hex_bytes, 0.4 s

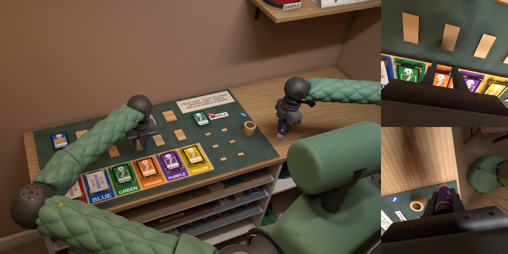R 447 1043 1093, 0 100 0, 39 0 -92, 29. L -116 1096 1006, 0 100 0, 92 0 39, 35. Base. Camera 1163, 5 69 72, 100 -7 0

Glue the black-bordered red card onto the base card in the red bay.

8007FF800800800800CECC627EB7FF7FE8067E8532800800800
